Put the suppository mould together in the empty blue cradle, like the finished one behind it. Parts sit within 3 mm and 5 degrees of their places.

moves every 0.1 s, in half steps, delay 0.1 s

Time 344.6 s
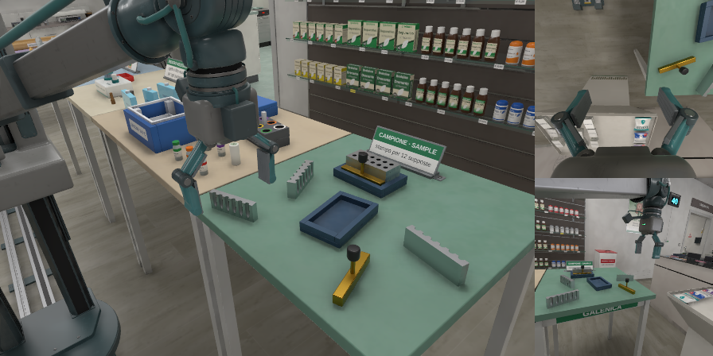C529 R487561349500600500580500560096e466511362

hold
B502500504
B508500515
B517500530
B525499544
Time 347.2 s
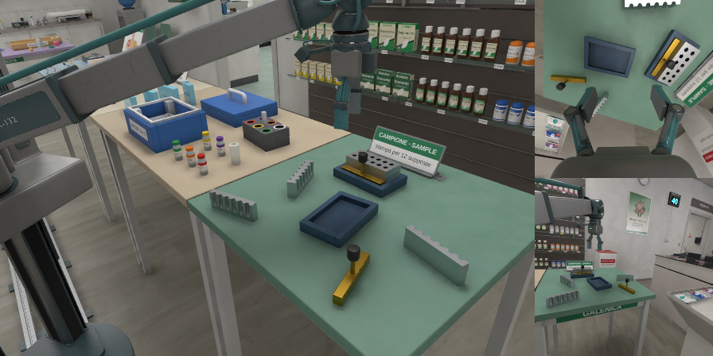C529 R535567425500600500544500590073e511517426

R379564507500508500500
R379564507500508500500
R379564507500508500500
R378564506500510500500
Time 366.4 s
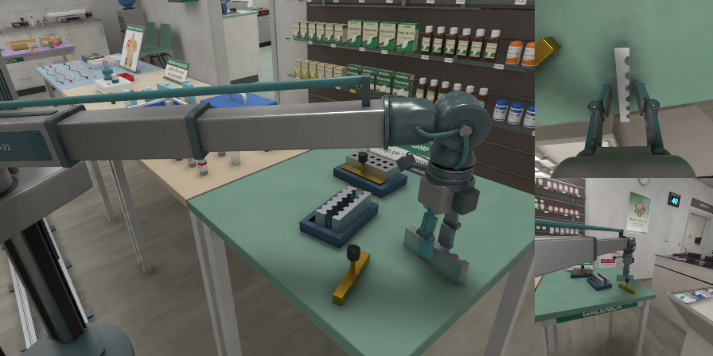C529 R568609378500600500589500545031e544554384

hold
hold
hold
R500482500
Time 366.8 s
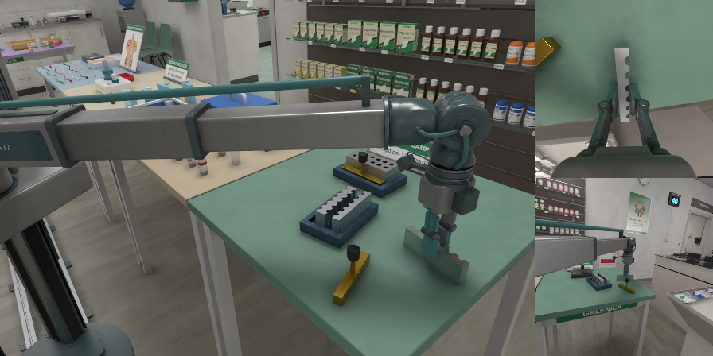C529 R568609378500600500589500545016e544554384

R496464502500502500500
R485446514500512500500
R469440530500526500500
R456446545500536500500
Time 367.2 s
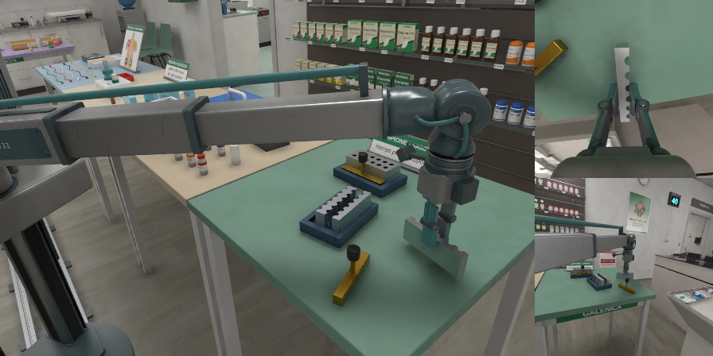C529 R567604379500600500591500541016e543550384

R446456552500544500500
R442466557500548500500
R441470559500548500500
R441472559500548500500
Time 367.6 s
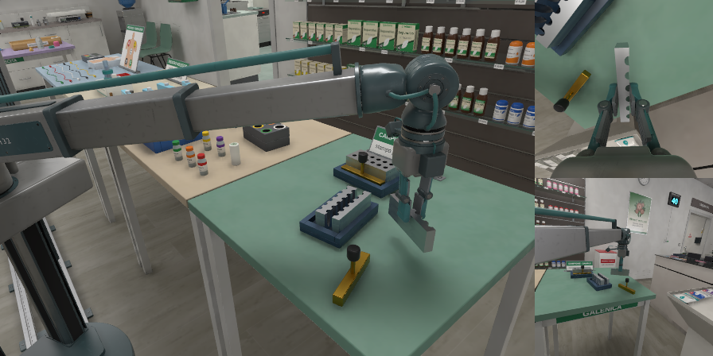C529 R558596388500600500599500517016e535543392

R440474556500548500500
R440480556500550500500
R442486557500550500500
R440492556500548500500
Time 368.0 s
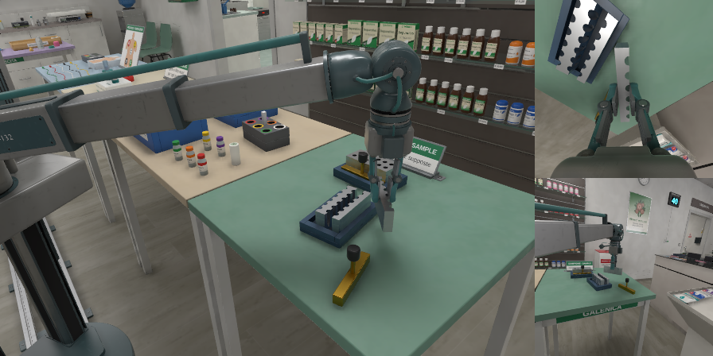C529 R548592398500600500599500488016e525539401

R440494556500548500500
R441496559500548500500
R441498559500548500500
R442498557500548500500
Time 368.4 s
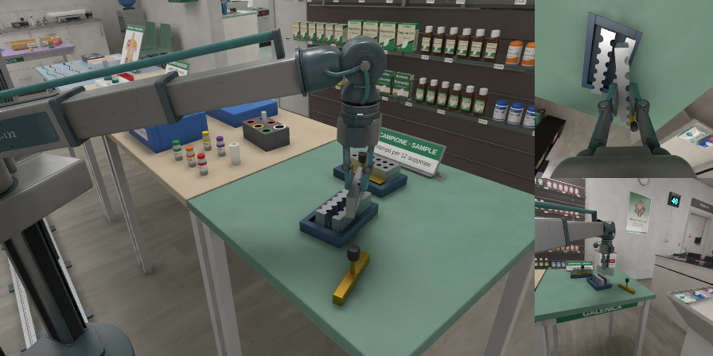C529 R538592407500600500592500460016e514539410

R444498554502546501500
R453504545502540501500
R464508533500530500500
R478508521500518500500
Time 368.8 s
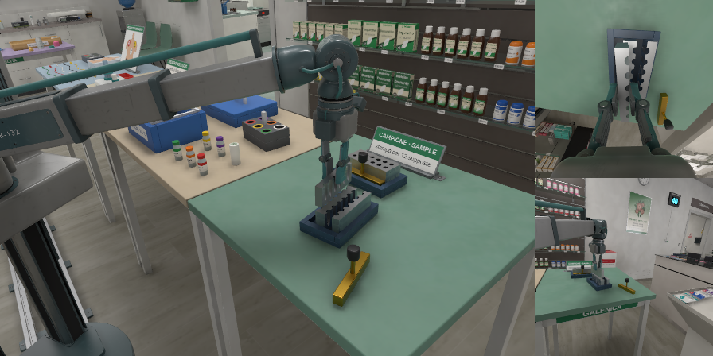C529 R529592416500600500578500438016e505539418

R490504510
hold
hold
hold
R499516502
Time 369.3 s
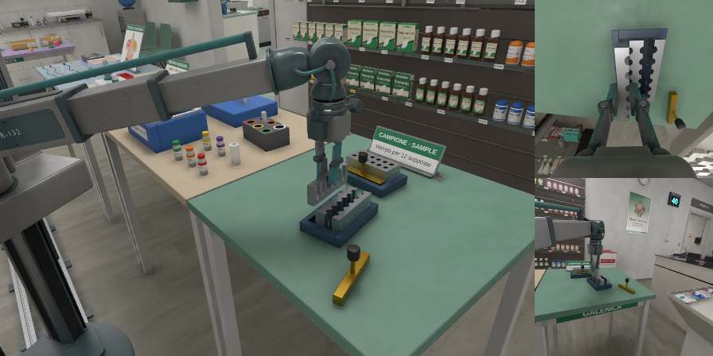C529 R527593418500600500575500434016e502540420

R499532502
R499546502
R500548500
R507534493
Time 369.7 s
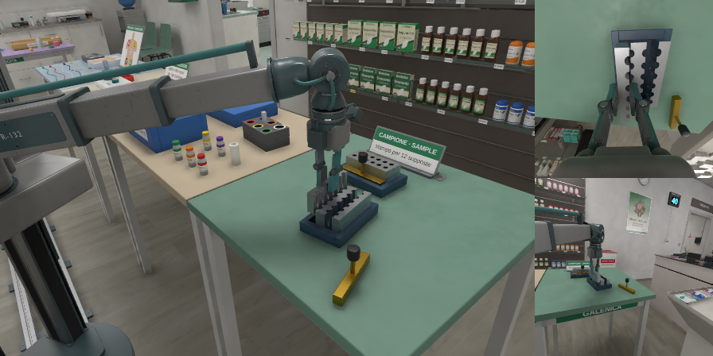C529 R527599418500600500575500434016e502544420

R515518486
R520504482
R520498482
R515498486
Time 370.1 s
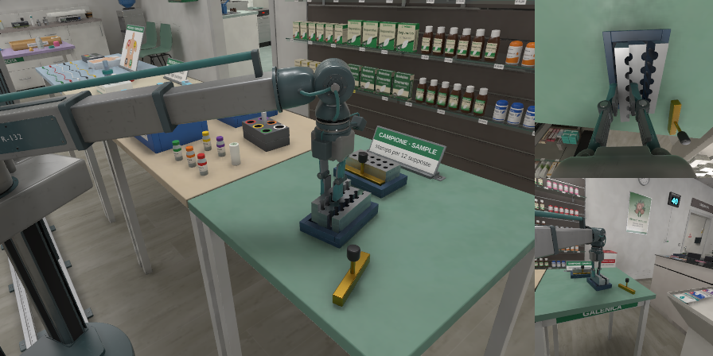C529 R529602416500600500575500434016e504548419

hold
R496498502
R487498511
R484498516
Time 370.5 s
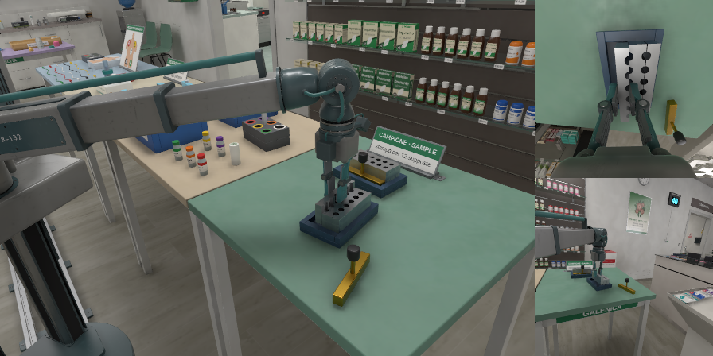C529 R530602415500600500575500434016e506548417

R484498516
R487502511
R494508505
R498514503
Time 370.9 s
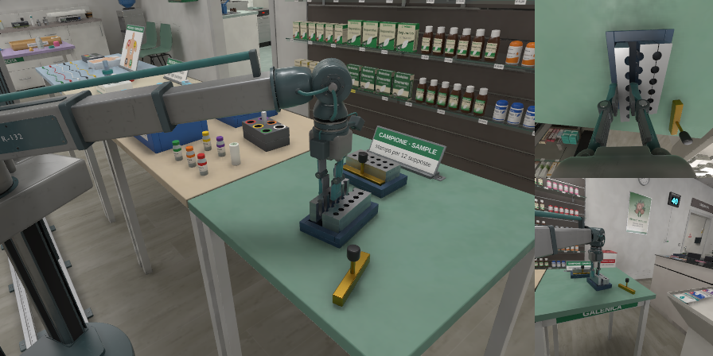C529 R527602417500600500575500434016e503548419

R500516500
R500516500
R500516500
hold
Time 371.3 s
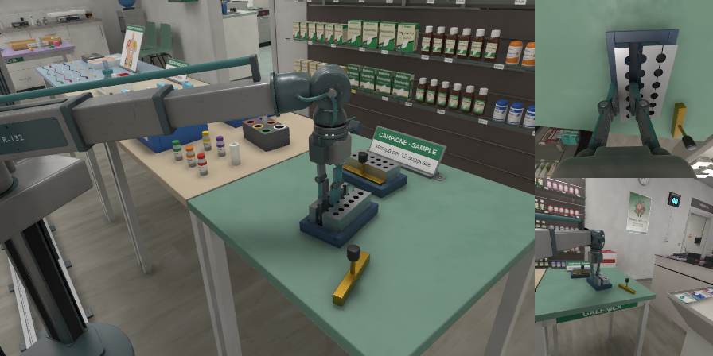C529 R527605417500600500575500434016e503550419

hold
hold
R500502500500500500510
R500502500500500500505
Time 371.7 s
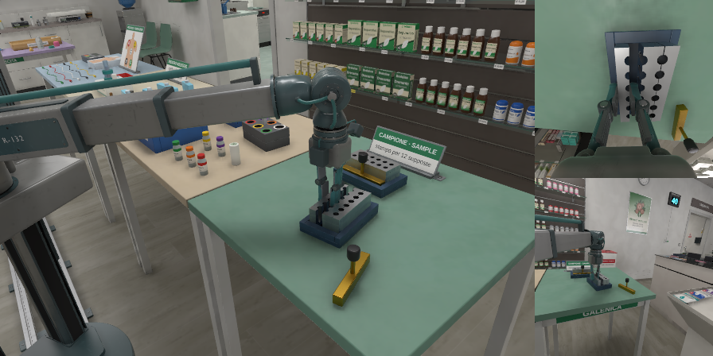C529 R527606418500600500575500434016e503552419

hold
hold
hold
hold
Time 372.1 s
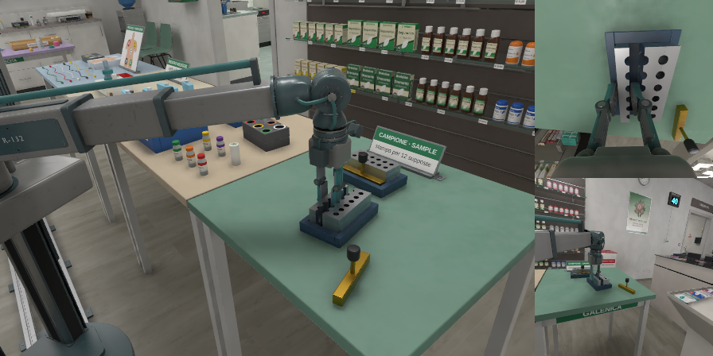C529 R527606418500600500575500434021e503552420

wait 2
R500478500
R499456494
R502444467500498500500
R503446434500494500500
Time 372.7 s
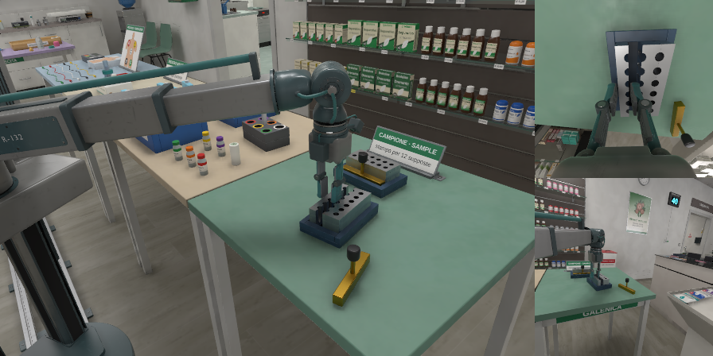C529 R527602417500600500575500434021e503549419

R506458399500492500500
R508472378500490500527
R509480367500488500500
R510482362500488500500
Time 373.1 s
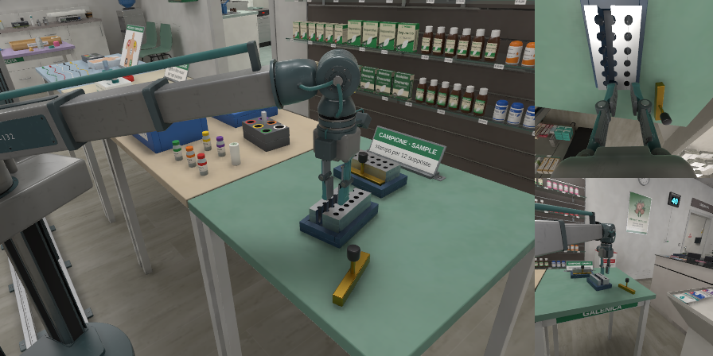C529 R529595400500600500578500437022e504542407

R509482364500488500500
R507486370500488500500
R505496393499490502500
R504504419497492500500
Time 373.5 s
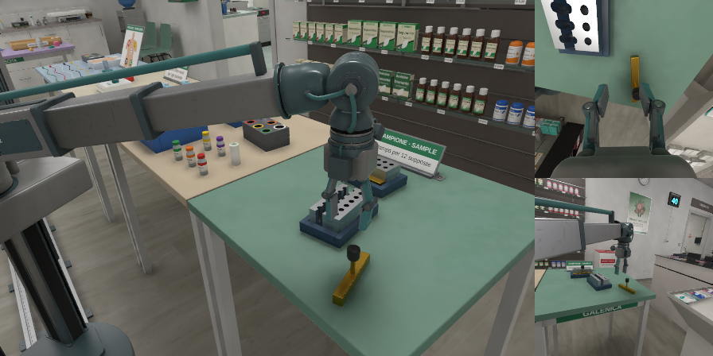C529 R530593377500600501582500443048e506540386

R504508453
hold
R500502493500500500500
R500500500
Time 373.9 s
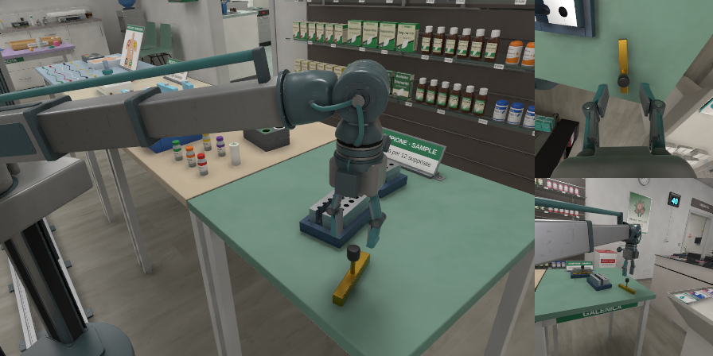C529 R531594369500600500584500445048e507540377

hold
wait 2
R500520500
R500540500
R500556500
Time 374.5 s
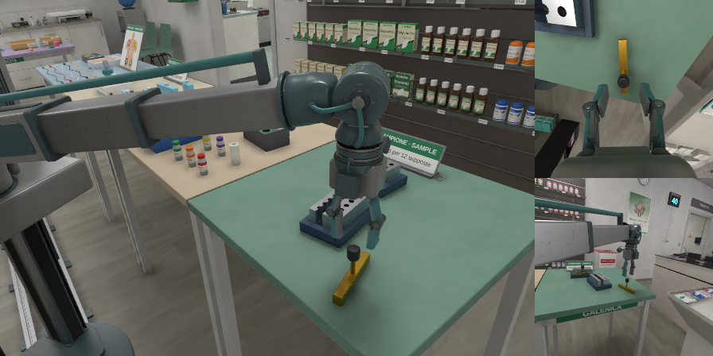C529 R530595369500600500584500445048e507541377

R501556498
R500540500
R500520500
hold
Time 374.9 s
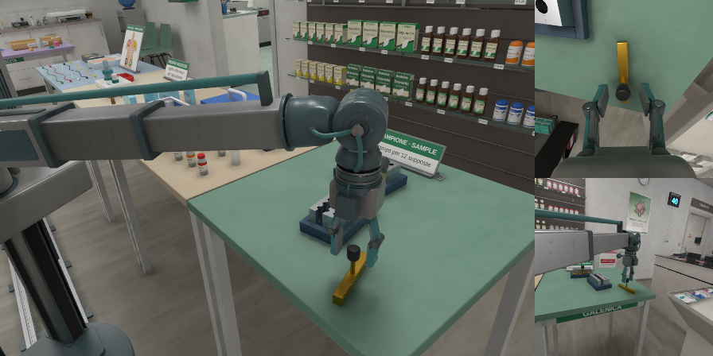C529 R531603369500600500584500445048e507549377

R500502500500502500460
R500500500500502500460
R500500500500500500460
R500500500500500500460
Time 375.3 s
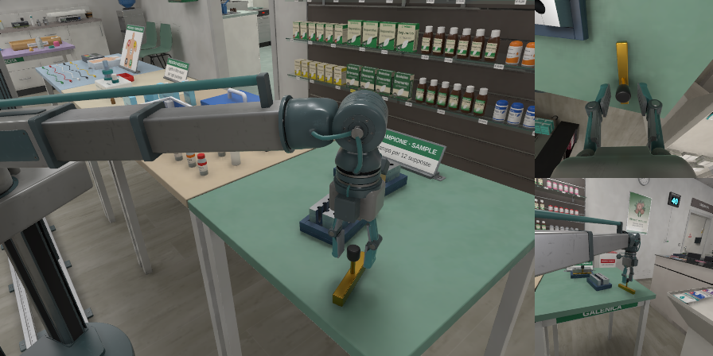C529 R531604369500600500583500445036e507549377

R500500500500500500470
hold
hold
hold
R500482500
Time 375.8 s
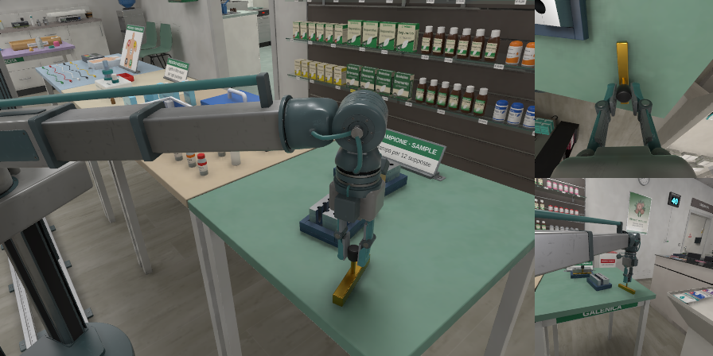C529 R531604369500600500583500445021e507549377

R500464503
R497440522501502498500
R492426549501504498500
R489422578501506498500
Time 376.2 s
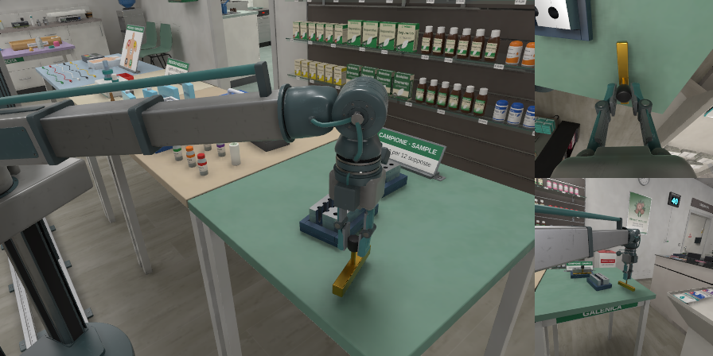C529 R530598371500600500583500444021e507545377

R486432598501508498500
R483448610503508500500
R481468619504508498500
R483482623504510498500
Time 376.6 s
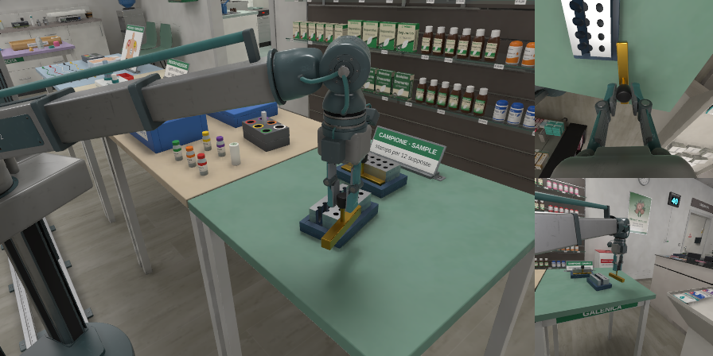C529 R528587388501600501580500441021e504535390

R482490625504510498500
R483492623504510498500
R484494616502510497500
R486500596502508497500
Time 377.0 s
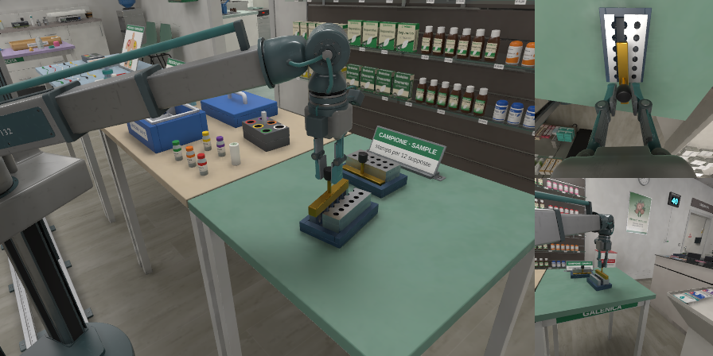C529 R525586409502600503577500436021e500534408

R489506571501506498500
R493506541
hold
hold
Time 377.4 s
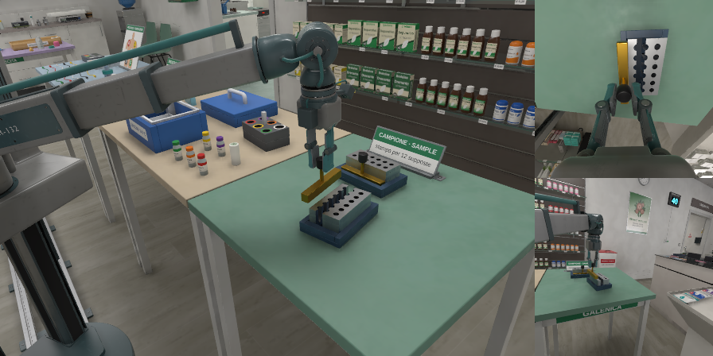C529 R523587420503600503575500433021e497534420

hold
R500498500
hold
R500506500
R500522500
R499538502
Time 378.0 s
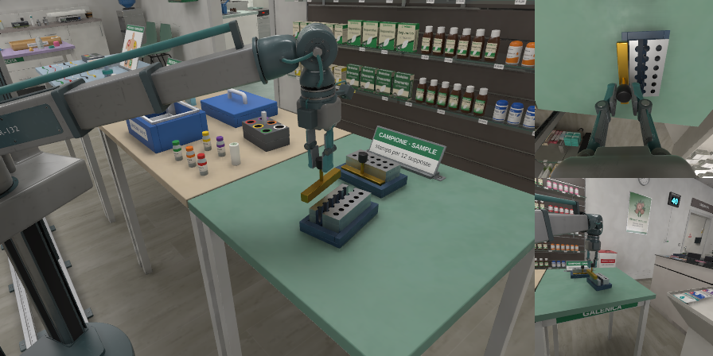C529 R523587421503600503575500433021e497535421

R497548500
R502540497
R511524488
R520510482
